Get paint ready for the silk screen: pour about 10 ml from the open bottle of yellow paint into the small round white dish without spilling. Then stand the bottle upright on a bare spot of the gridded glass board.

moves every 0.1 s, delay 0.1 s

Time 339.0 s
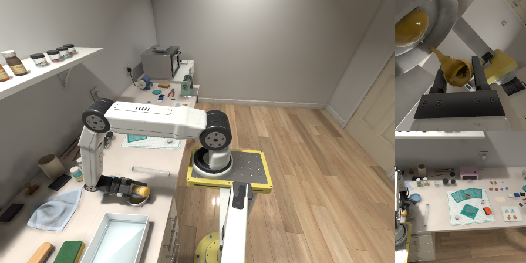C538 R447660355591541505524437573038

R501501500508500517500
R500500499508500517500
R500499499508500517500
R500499500508500517500
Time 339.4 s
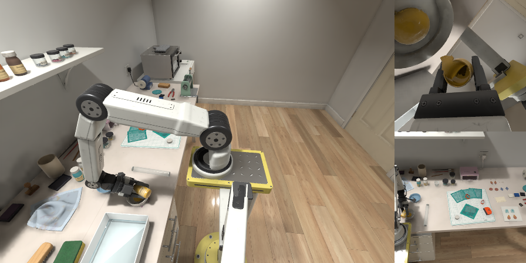C538 R447660354578562511540437566038

R500499500508500517500
R499498500509500517500
R499497500509500517500
R499497501508500517500
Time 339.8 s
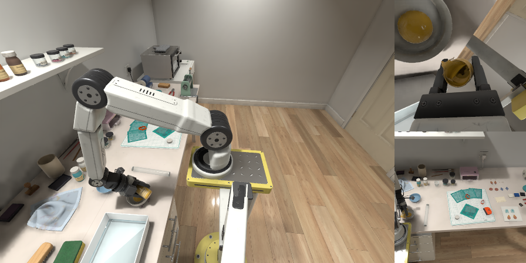C538 R447660355560577520556441558038

R499497501508500517500
R499496501508500517500
R498496500508500517500
R498495502509500517500
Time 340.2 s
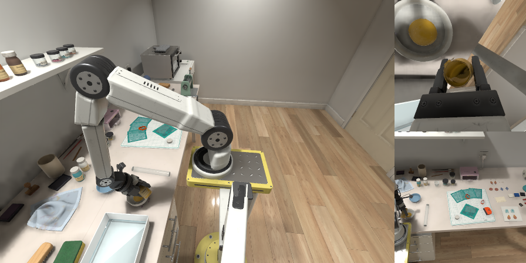C538 R446658355539587530570451552038

R498494504509500517500
R497493512509499516500
R496493520508498514500
R494493532507497513500
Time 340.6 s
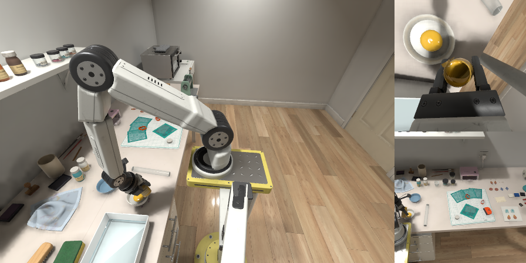C538 R445656358518589542580462547038

R493493542507496511500
R493492550506497509500
R493493554505498509500
R493494556504499509500
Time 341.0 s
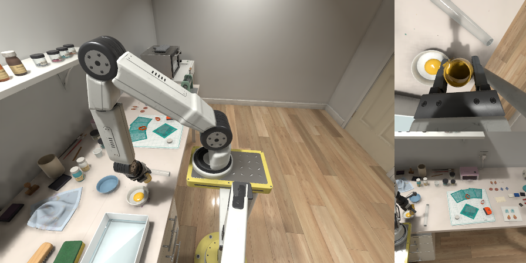C538 R443653377502587549583471548038

R492495556504500509500
R492496556503501510500
R493497556503502510500
R493497555503502510500
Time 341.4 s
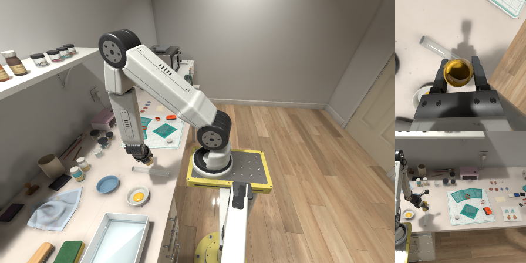C538 R440651401491584553587481546038

R492498555504502510500
R493500555504502509500
R493502556504502509500
R493505555505502509500
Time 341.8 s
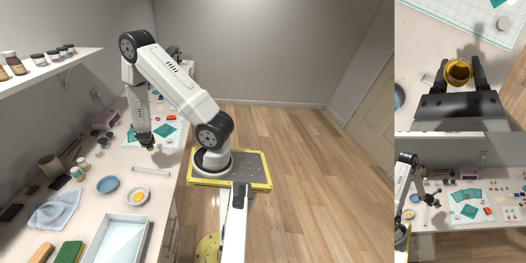C538 R436650424481579558590491542038

R494509554505502508500
R495515548504501506500
R495521539502501505500
R496524529501500503500
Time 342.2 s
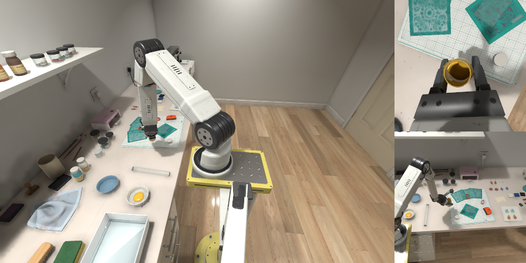C538 R434654444475574563592497539038

R498523520501499502500
R499520512
R499516505
R499512500
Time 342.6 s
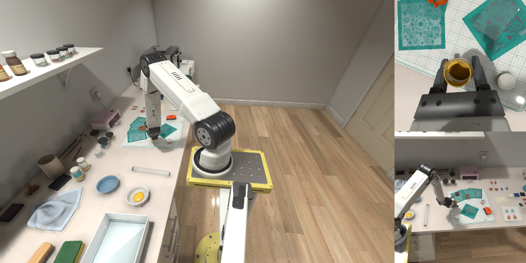C538 R433664453472572564592500540038

R500509499
R500507500
R500504500
R500502500
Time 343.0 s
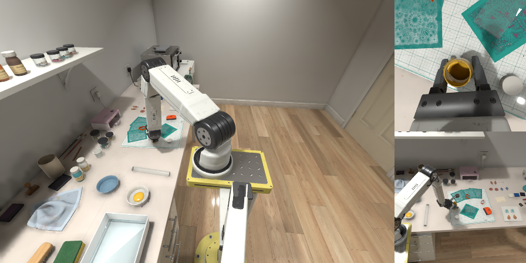C538 R433669454472572564592500540038

hold
hold
R500500500
hold
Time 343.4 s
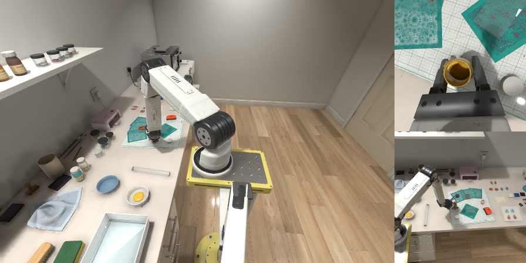C538 R433669454472572564592500540038

hold
hold
R500500500500500500531
hold
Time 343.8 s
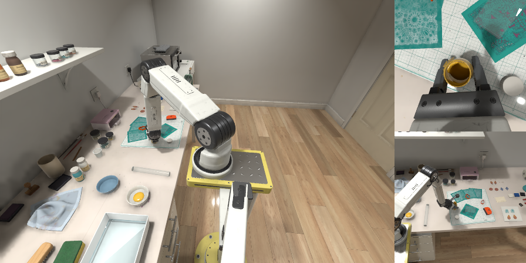C538 R433669454472572564592500540039

hold
hold
R501498498
R504492492
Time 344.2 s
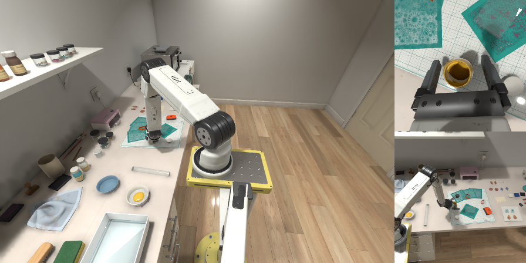C538 R433669454472572564592500540068

R506484484
R509474477
R512466472
R513460470
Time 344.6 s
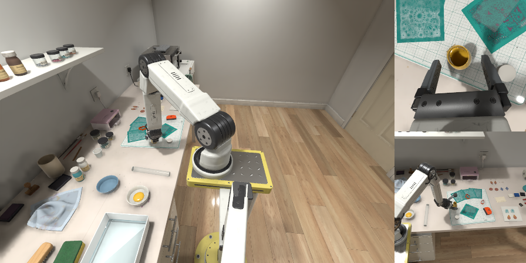C538 R436660446472572564592500540068

R512461473
R509469481
R505480488
R502491495
